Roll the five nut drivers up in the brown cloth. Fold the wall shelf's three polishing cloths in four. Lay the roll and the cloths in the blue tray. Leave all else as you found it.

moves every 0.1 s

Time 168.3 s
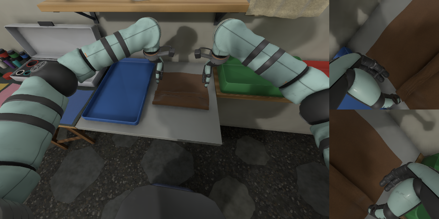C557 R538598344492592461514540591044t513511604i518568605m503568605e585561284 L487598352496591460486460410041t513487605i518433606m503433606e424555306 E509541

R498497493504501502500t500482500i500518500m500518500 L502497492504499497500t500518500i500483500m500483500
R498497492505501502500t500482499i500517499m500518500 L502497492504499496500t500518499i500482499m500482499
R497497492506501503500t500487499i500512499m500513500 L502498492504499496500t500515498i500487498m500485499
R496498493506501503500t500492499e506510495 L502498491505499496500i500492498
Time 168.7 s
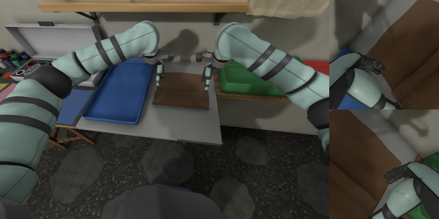C557 R537598342489594467514534593081t513492604i518587605m503587606e589563281 L488598350500594465485465407079t513506604i518414605m503414605e420557305 E509541

R496498493505501503500e505510496 L502497491505499495500m500496500
R496498492505501503500m500501500 L503498491505499495500
R496497492506501503500 L503498492505499496500
R496498493506501503500 L503498491504499496500
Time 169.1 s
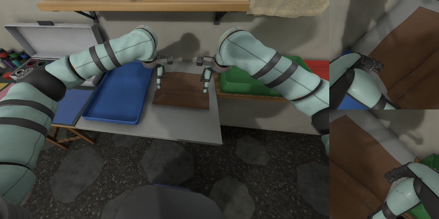C557 R534597339484596477514525596081t513489603i518589604m503589606e593566278 L490597346508596474485475404081t512510603i518411604m503410605e415558303 E509541

R495498493506501502500 L503498491504499496500
R495498493506501502500 L503498492505499495500
R495498494506501503500 L503498493505499495500e495510496
R495499494505500503500 L503498493504499496500
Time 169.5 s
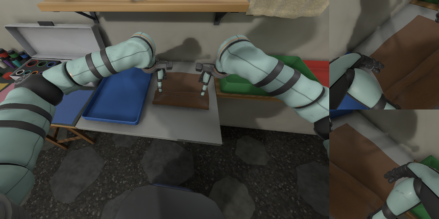C557 R532597337480597486515517597081t513489603i518589604m503589606e596568276 L491597343515597481485483403081t512510603i518411604m503410605e412561302 E509541

R495499494505500503500 L504499492504499496500
R495501494506501503500 L504502492505499496500
R494504494506501503500 L503504493505500496500
R493508494506500503500 L504507493505500495500
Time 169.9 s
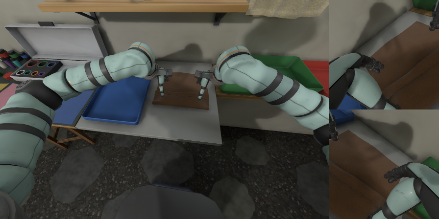C557 R529599336475597495515509598081t513489603i518589604m503589606e597572274 L493599341522597488485491402081t513510603i518411604m503410605e409564301 E509541

R494510495506500502500 L504510493505500495500
R494511496505500502500 L504511493505500496500
R494511496505500502500 L503511494504500497500
R495509496504500502500 L502509496503500498500
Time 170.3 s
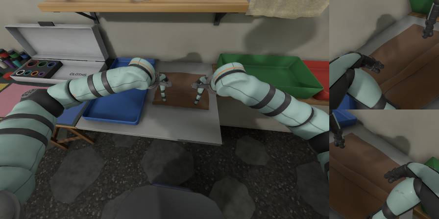C557 R527605334472596503515501599081t513489603i518589604m503589606e598578271 L495605339527596495485499401081t513510603i518411604m503410605e407570298 E509541

R497506497503500501500 L502506496502500498500
hold
L501500499
hold
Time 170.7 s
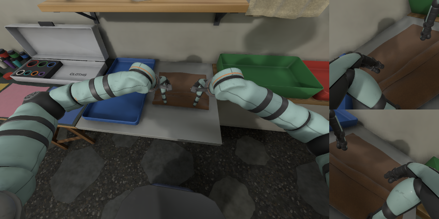C557 R526606334472596505515500599081t513489603i518589604m503589606e598580270 L496606338529596496485500401081t513510603i518411604m503410605e407572297 E509541

R500499499
hold
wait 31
R499500499 L501500499
R498502499500500501500 L502502498
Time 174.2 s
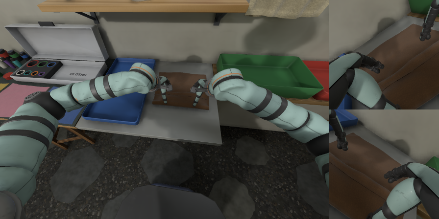C557 R526607334472596505515500599081t513489603i518589604m503589606e597581270 L496607338529596496485500401081t513510603i518411604m503410605e408573298 E509541

R497504499 L503504498
R497506499 L503506499
R497507499500501500500 L502507499
R498508500 L502508499
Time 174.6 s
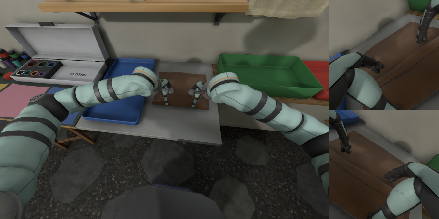C557 R525610334471596505515500599081t513489603i518589604m503589606e596583270 L497610338529596496485500401081t513510603i518411604m503410605e409575297 E509541

R499509499 L502508499
R499508499 L501507498
R499505499 L500505499
R500502499 L500503499
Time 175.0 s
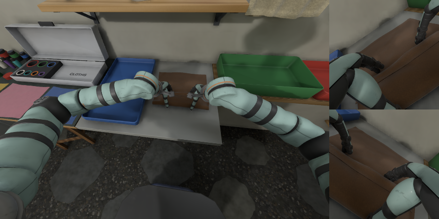C557 R524614334471596505516500599081t513489603i518589604m503589606e596585269 L498614338529596496485500401081t513510603i518411604m503410605e409577297 E509541

R500501499 L500501499
hold
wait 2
R500498498t500502501i500498501m500498500 L500498498t500493501i500505501m500503500
R500498497t500505501i500496501m500495500 L499498497t500490501i500509501m500506500
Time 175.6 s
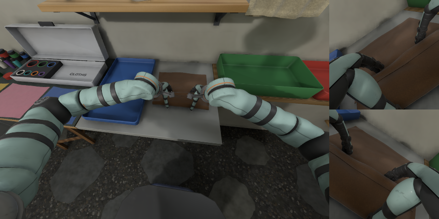C557 R524614334471596505516500599081t513489603i518589604m503589606e596585269 L498614338529596496485500401081t513510603i518411604m503410605e409577297 E509541

R499498497i500495501 L499499497t500491501i500508501
R499498497t500505501i500496500m500496500 L500499497500499499500t500493500i500506500m500506500
R499498497i500504499m500496500 L500498497t500493500i500506500m500506500
R500499497m500496500 L500498497500500500500t500493500i500506500m500505500
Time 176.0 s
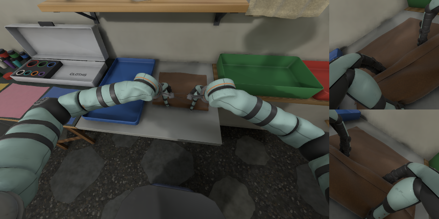C557 R524614333471596505516500599076t513494604i517582606m503583605e596585269 L498614337529595496486500401066t512499604i518422605m503418605e409578296 E509541

R500499497t500502501m500496500 L500499497t500493500i500500501m500505500
R500498497t500503500m501500500 L500499497t500493500i500499500m500505500
R500498497t500504500m501500500 L499498497i500499500m500501500
R499498497t499504500 L499498497t500493501i500499500
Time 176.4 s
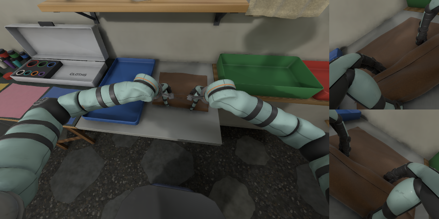C557 R524614333471596505516500599078t513495605i518587605m504585605e596586268 L497614336529596496485500401062t512496604i518422605m503421605e408578296 E509541

R499498497t499505500m499500500 L500499497
R500499497t499505500 L500499497m500501500
R500499497t500505500m500499500 Lt501495500i500504500m500503500
Rt500506500m500499500 Lt501483498i500512500m500507500
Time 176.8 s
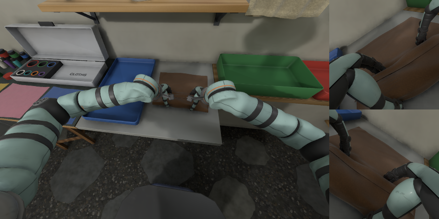C557 R524614332471596505516500599077t513498604i518588605m503588605e596586268 L497614336529596496485500401062t512494605i518420605m503418605e408578296 E509541

R500498499t500506500 Lt502472495i499519500m500511500
Rt499507500 Lt502471495i499519500m500512500
Rt499508500 Li499515499m500513499
Rt499509500 Lt501487497i500512498m500513499
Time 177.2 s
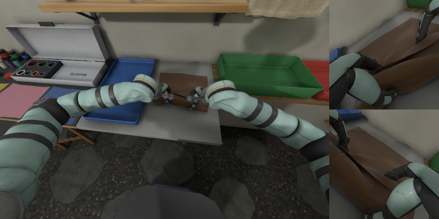C557 R524614332471596505516500599072t513503604i518588605m503588605e596586268 L497614336529596496485500401033t513476603i518434606m503425605e408578296 E509541

Rt499511500 Lt501485495i500512497m500514498
Rt499507500 Lt501484495i500513497m500514498
Rt500518498i500492502m500493501 Lt502482494i499512497m500512498
Rt501528495i499483504m500488501 Lt502482494i499512497m500511498
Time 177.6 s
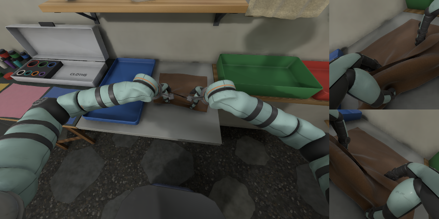C557 R524614332471596505516500599065t514510604i518588605m503588605e596586269 L498613336529595496485501401021t513472602i519441604m504435604e408578297 E509541

Rt502535491i499477504m500485501 Lm500509499
Rt501531491i499477502m500485500 Lt501485495i499512497m500509499
Rt501530491i499477502m500485500 Lt501484494i499513497m500509498
Ri500484498m500489499 Lt501487495m500508498
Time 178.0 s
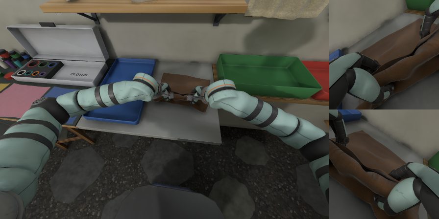C556 R524613333471596505516500599031t515532601i517575608m503576605e596586269 L498612336530595496485501401012t515466601i518444604m503439604e408577297 E509541

Rt500511497i500486498 Lt500491498i499508499m500506499
Rt499504500i500490499m500494500 Lt499496500i499504499m500504500
Rt498498502i500495499m500498500 Lt497505503
Rt497493504i500499499 Lt496508504i499500500
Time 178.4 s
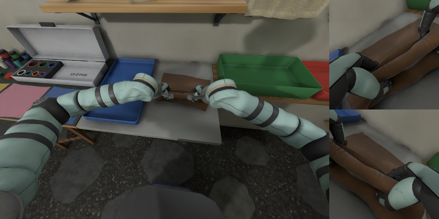C556 R524613333471595506516498599017t516540599i518569606m503571605e596586269 L497613337530595496485501401000t517457598i518447604m503442604e408578297 E509541

Rt497492504i500500499 Lt496511505i500499500
Lm500501500
Rt498498501 Lt497509504
L500500501500500500500t497509504
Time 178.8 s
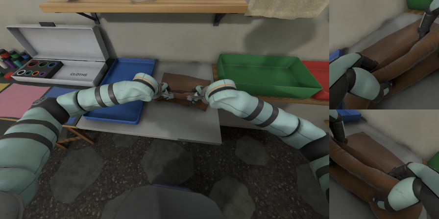C556 R524613333471596506516499599029t515531603i518572605m503572605e596586269 L497613337530595497485501401003t516460599i518446604m503442604e408578297 E509541

Li500500501
Lt498504503
hold
Rm500497500 Li500501500
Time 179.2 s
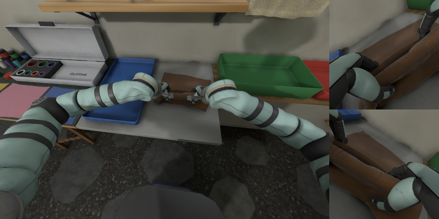C557 R524613332471596505516499599031t515529604i518573605m503573605e596586268 L497612336530595497485501401012t514468603i518445605m503443604e408577296 E509541

Rt498504499 L500498499t499498499i500502499m500501500
Lt499497499
hold
hold
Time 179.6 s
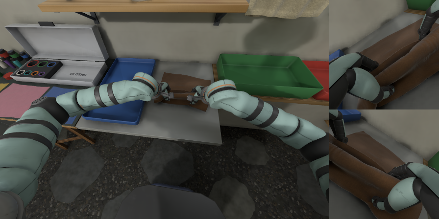C557 R524613332471596505516499599032t515529604i518573605m503573605e596586268 L497612336530595497485501401010t513467603i518447604m503443605e408577296 E509541

R500502499 L500503499
R500502500t498499501i500498501m500499501 L500505498499500501500t500503501i500497501m500499500
R500502501t497484503i500504501m500505501 L500504499t499515502i500489502m500491501
R500502502t498470501i500509500m500510500 L501504501t499526502i500481501m500488501
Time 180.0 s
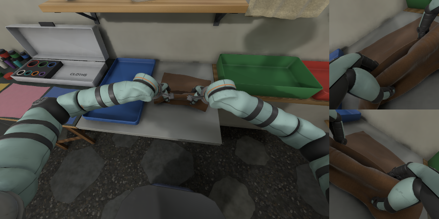C557 R524614333471596505516499599037t514525605i518575606m503574606e596586269 L497613336529596496485500401018t513472604i518443605m504440605e408578297 E509541

R500500502499499500500t498469499i500509500m500510500 L501502502t500525500i500483500m500488500
R500498501t499473497 L500500501i500486499m500488500
R500498500t499481496 L500497500i500494500m500493500
R500498500t499488497 Lt500503500i500498500m500497500
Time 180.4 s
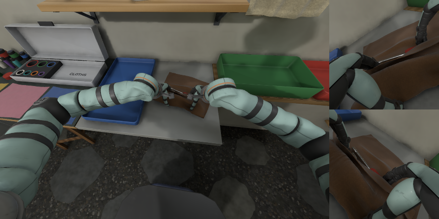C557 R524614333471596504515500599079t513492604i518584606m503583606e596585268 L497614336529596496485500401058t513495604i518425605m504426605e409578296 E509541

Li500501500
Rt500508502i500497501m500499500 L500499499499500500500
Rt500521505i499491502m500495500
Rt501527505i499487502m500493500
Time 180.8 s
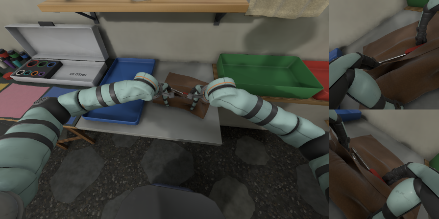C557 R524614333471596504515500599079t512491603i518582606m503583606e596585269 L497614337529596495485499401059t513497604i518425605m504425605e409577296 E509541

Rt501517502i500492501m500496500
Rt499493498i501504498m500504500
Rt498489497i501505498 Li501498500
Rt498488497 Li501497500
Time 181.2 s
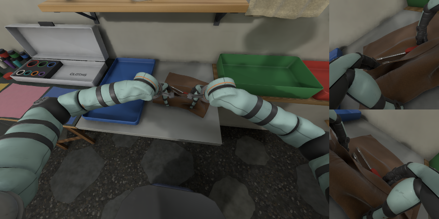C557 R524614334471596504515500599068t514501606i517582606m503581606e596585269 L497614337529596495485499401058t513497604i517427605m504425605e409577297 E509541

Rt499495499 Li500499500
Rt500499500i500500501
Rt500502501
R500497499 L500497499
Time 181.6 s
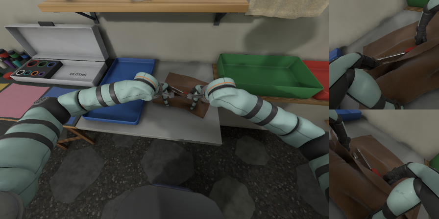C557 R524614333471596504515500599078t513493604i517585605m503583606e596585269 L497614337529596495485499401059t513497604i518425605m504425605e409577296 E509541

R500493499 L500493499
R500487499t500501500i500499500 L500487499501500500500
R500482499 L499482500
R501479500 L499479500
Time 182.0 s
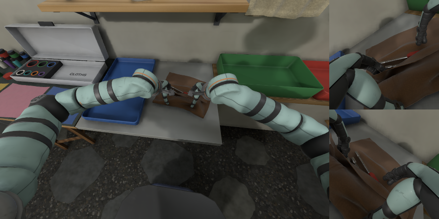C557 R524610333471596504515500599075t513495605i517584606m503583606e596583270 L497610337529596496485500401059t513497604i518425605m504425605e408575297 E509541

R502479500500500499500 L499479501500500501500
R503480501500500497500 L498481503501500502500
R506484504499500495500 L496484506501500505500
R510486507499500493500 L493486509501500508500
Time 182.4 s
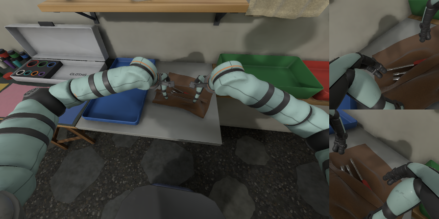C557 R526601335475597504515500599076t513495605i517584606m503583606e596577273 L496601339525597496485500401059t513497604i518425605m504425605e409569299 E509541

R515488510499500492500 L490488513502500509500
R518490513499500491500 L488489517502500508500
R519492514499501492500 L487492519501500507500
R518494513499501494500 L487494518501500507500
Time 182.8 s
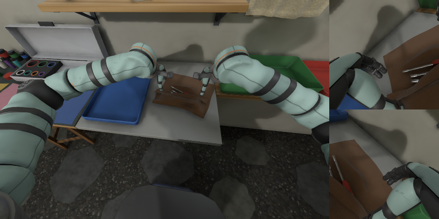C557 R534597340487599502515500599076t513495605i517584606m503583606e596571275 L491597346513599498485500401059t513497604i518425605m504425605e410564301 E509541

R516497510500500495500 L489496514501500506500
R511497507500500496500 L493497510
R505498503 L496498504501500501500
hold
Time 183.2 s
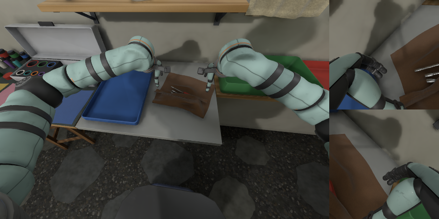C557 R539597344493600501516500599076t513495605i517584606m503583606e596569275 L487597351507600499485500401059t513497604i518425605m504425605e410562301 E509541

hold
R500498496501500499500 L500499498501501500500t500499500i500502500m500501500
R500499493502500499500t500506500i500494500m500494500 L499499498502501500500t500493500i500506500m500507500
R500499490504501499500t500511500i500489500m500489500 L498499497504501500500t500490500m500505500
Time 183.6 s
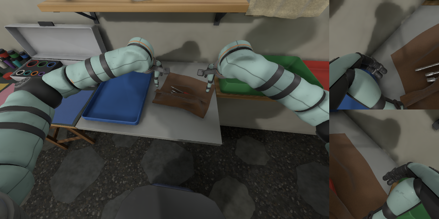C557 R539597343494600502516499599073t513497605i517582606m503582606e597570275 L487597351507600501484502401055t513495605i518427605m504427605e410563301 E509541

R500499488505502498500t500511500m500489500 L498499496505502500500t500495500i500506500m500505500
R500500486505502498500t500510500i500491500m500488500 L498500496506503500500t500496500i500505500m500505500
R500502486506502497500t500510500i500491500m500495500 L497502496507503500500i500502500m500501500
R501503487506502497500t500503500i500497500m500495500 L497503496507503500500t501488498i500507499m500504499
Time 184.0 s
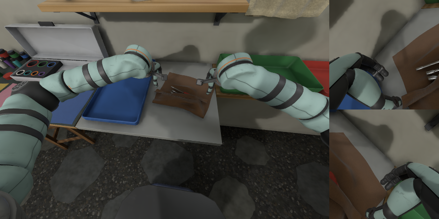C557 R539597338497599510518491598049t513508605i517571606m503569606e600571272 L486597350507599508481510402043t513489605i518433605m504433605e407565299 E509541

R501503488506502497500t500502500i500496500m500497500 L497504497506503500500t500500499i500501500m500501500
R500504489506502497500t500499500i500498500m500499500 L498504497506503499500t500491499i500507500m500505500
R499505490506502497500t500508499i500493499m500497499 L498505497507503499500t499503501i500499501m500501501
R499505492506503497500t500501500i500499500m500499500 L498506497507503500500
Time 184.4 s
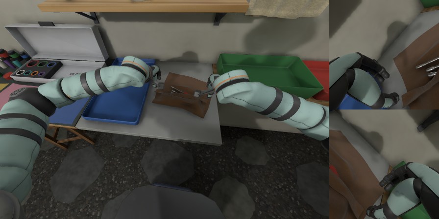C557 R540600334502598521521479596040t513513605i517564606m503566605e601574270 L485600349509598519476521405031t513481604i518439605m504436605e403568297 E509541

R500506493506503498500t500505499i500497499m500497499 L498507497506503500500i500497500m500499500
R500507494506502498500t500499500i500502500m501500500 L499507498506504500500
R500507495506502497500 L499507498507503500500
R500508496505502497500m500501500 L499509498506502500500
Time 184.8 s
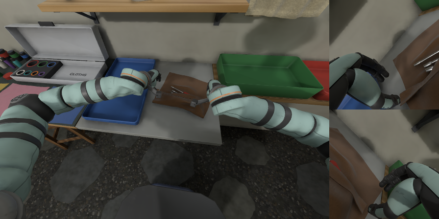C557 R540603332507595530523470592037t513515604i517564605m504564605e600579269 L484604349510595529471530409037t512485605i518436605m504436605e401572294 E509541

R499510497504501498500 L500510498505502499500
R499512499 L500512498
R500513500501500500500 L500514499501501500500
R501512499 L501512500
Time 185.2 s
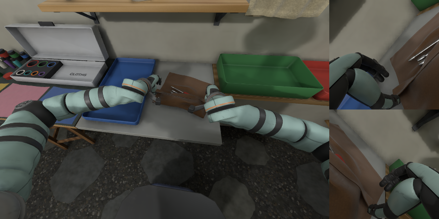C557 R540609332509594533524466591038t513514605i517565605m503565605e600582267 L484610349511594533469534411037t512485605i518436605m504436605e400576292 E509541

R501508499e500500500 L500508500
R500503499 L500503499
hold
hold
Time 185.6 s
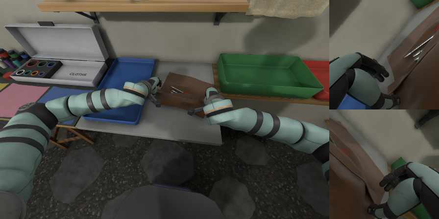C557 R540612331509594533524466591038t513514605i517565605m503565605e600583267 L484612349511594533469535411037t512485605i518436605m504436605e400578292 E509541

R500499501 L501499500
R500499502 L502499502
R500499503500501500500 L502499503
R501499503 L502499502
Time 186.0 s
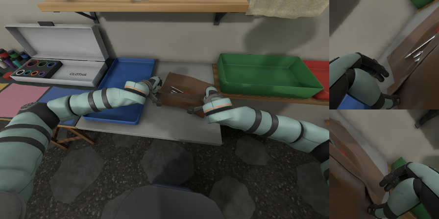C557 R540612333509594533524466591038t513514605i517565605m503565605e599583267 L485612350511594533469534411037t512485605i518436605m504436605e401578292 E509541

R501499502 L502499502499499500500
R500499502 L502498502
L501498501500500500500
hold
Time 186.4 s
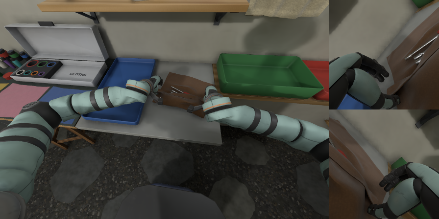C557 R540612334509594533524466591038t513514605i517565605m503565605e599582268 L485613351511594532470534411037t512485605i518436605m504436605e402578293 E509541

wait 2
Rt500505500i500495500m500496500 Lt500494500i500505500m500505500
hold
Rt500505500i500495500m500496500 Li500505500m500505500
Rt500505500i500495500m500496500 Lt500495500i500505500m500505500
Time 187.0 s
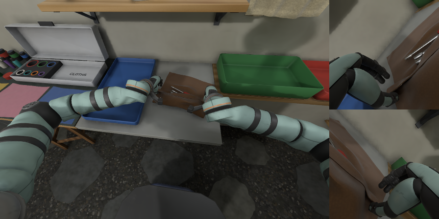C557 R540612334509594533524466591029t513519605i517560605m503561605e599582268 L485613351511594532470534411027t512480605i518440605m504440605e402578293 E509541

Rt500504500i500495500m500496500 Lt500495500i500505500m500505500
Rt500504500i500495500m500496500 Li500505500m500505500
Rt500504500i500495500m500496500 Lt500496500i500505500m500505500
Rt500504500i500495500m500496500 Lt500495500i500505500m500505500
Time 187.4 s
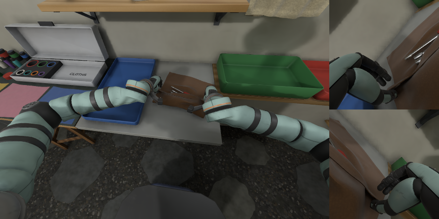C557 R540612334509594533524466591020t513523605i517555605m503557605e599582268 L485613351511594532470534411018t513476605i518446605m504446605e402578293 E509541

Rt500504500i500495500m500496500 Lt500495500i500505500m500505500
Rt500505500i500494500m500496500 Lt500495500i500505500m500505500
Rt500505500i500494500m500495500 Lt500495500i500505500m500505500
Rt500505500i500494500m500495500 Lt500495500i500505500m500505500
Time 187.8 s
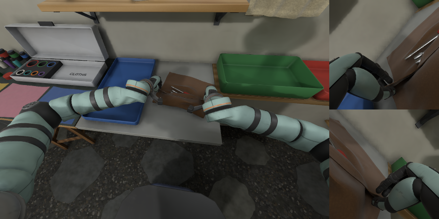C557 R540612334509594533524466591008t513529605i517547606m503551605e599582268 L485613351511594532470534411005t513469605i518452606m504452605e402578293 E509541

Rt500505499i500494499m500495500 Lt500495500i500506500m500505500
Rt499505500i500494499m500495500 Lt500495500i500506500m500506500
Rt499505500i500495499m500495500 Lt500494499i500507498m500506499
Ri500495498m500495500 Lt500492499m500506499
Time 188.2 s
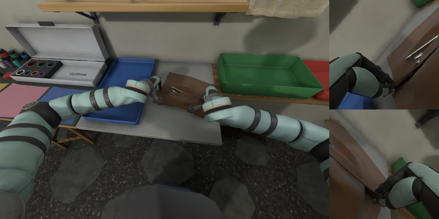C557 R540612334509594533524466591000t513532605i518543606m503545605e599582268 L485613351511594532470534411000t512468606i518456606m504458606e402578293 E509541

Rt500507499m500495500 Lt501486495i499508497m500504497
Rt501508499m500495500 Lt503474489i498515493m501508495
Rt501508498m500498499 Lt505465482i497521489m501512493
Rt502520492i499488495m501495496
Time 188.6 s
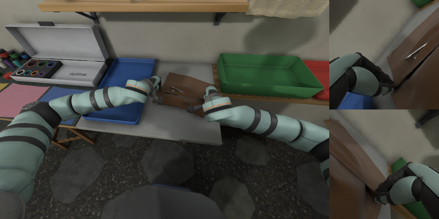C557 R540612334509594533524466591000t512534606i518543605m503542606e599582268 L485613351511594532470534411000t512466606i517459605m504457606e402578293 E509541

Rt504530485i498481491m501491494 Lt505467483m500512493
Rt504532483i496480490m501490494
hold
Ri496480490
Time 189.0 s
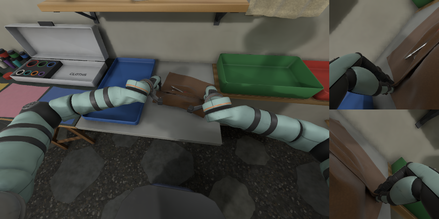C557 R540612334509594533524466591000t511537605i518541605m502541605e599582268 L485613351511594532470534411000t512465605i518459605m503459606e402578293 E509541

hold
hold
Rt506531484
R500497499 L500497499
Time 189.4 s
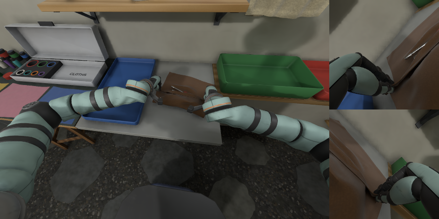C557 R540612334509594533524466591000t511537605i518540605m502540604e599582268 L485613351511594532470534411000t512465605i518459605m503459606e402578293 E509541

R500494499499500501500 L500494499499500500500
R500490499498500501500t505531484 L500490498498499501500e501491504
R501487498497500500500m502492496 L500486497498499501500
R500484497497500501500 L499484496497499501500
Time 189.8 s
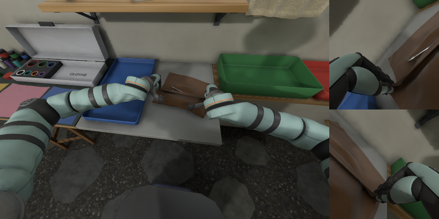C557 R540610334508595531525468591000t511538605i518541605m502539604e599581268 L486610351510595530470532410000t512465605i518459605m503459606e402575294 E509541

R500482496497500501500m502491495 L499483495496499501500
R500482496496500501500i496480489 L499482494496499501500
R500484495496500501500 L499483493496499502500
R499484494496500501500e501489505 L498485491496498502500
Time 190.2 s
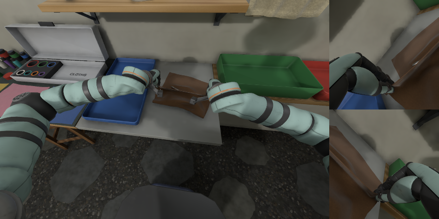C557 R540602332506597525525474593000t512538605i518541605m503540604e600578270 L485603349508597524471525408000t512465605i518459605m503459606e403570296 E509541

R499484493496499501500 L498486490496498501500
R499485491496499501500 L497486488496499501500
R498485488496500501500 L497486486496499501500
R498487486496500501500 L497488485496499501500
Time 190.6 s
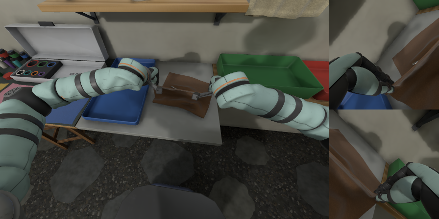C557 R539596328505598519525480595000t512538605i518541605m503540604e600573271 L484597343506598518473519406000t512465605i518459605m503459606e402566296 E509541

R498488485496499501500 L496490484496498502500
R497490485496499501500 L497492484496498502500
R497493485496500500500 L497494484497499501500
R497495485497500500500 L497495484497500501500
